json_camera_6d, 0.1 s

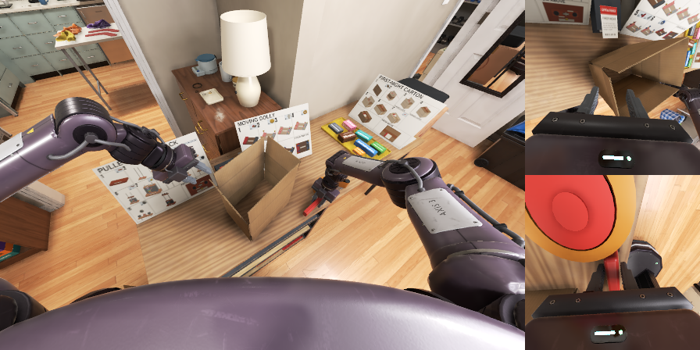R 268 134 861, -19 70 69, 67 61 -43, 29. L -196 1 549, 37 31 88, 83 -53 -17, 50. Base. Head 0 54. Camera 811, 0 -58 -81
{"right": {"position": [0.268, 0.134, 0.861], "rotation": [0.722, -0.381, 0.578, 0.667, 0.606, -0.433], "gripper": 0.029}, "left": {"position": [-0.196, 0.001, 0.549], "rotation": [-0.412, -0.790, 0.454, 0.832, -0.529, -0.165], "gripper": 0.050}, "base": [0.000, 0.000, 0.000], "head": [0.002, 0.944]}

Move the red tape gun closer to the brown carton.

{"right": {"position": [0.266, 0.101, 0.819], "rotation": [0.650, -0.479, 0.590, 0.739, 0.578, -0.345], "gripper": 0.045}, "left": {"position": [-0.172, 0.010, 0.542], "rotation": [-0.511, -0.742, 0.434, 0.773, -0.617, -0.144], "gripper": 0.050}, "base": [0.000, 0.000, 0.000], "head": [-0.001, 0.943]}
